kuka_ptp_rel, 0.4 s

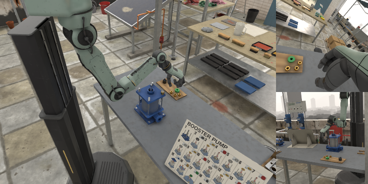R joints -38 13 103 -20 -85 30, 555 308 189, -1 0 -100, 100 7 -1, 30, tips 19 32 149, 31 81 150, 8 81 150, -14 48 80. Torso joints 822. Base. Camera 381 -787 1049, -5 76 -65, 100 7 0

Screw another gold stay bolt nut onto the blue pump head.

PTP_REL {A1 -3.81, A2 8.79, A3 -21.91, A4 -7.25, A5 6.41, A6 17.45}
GRIP(30.2)
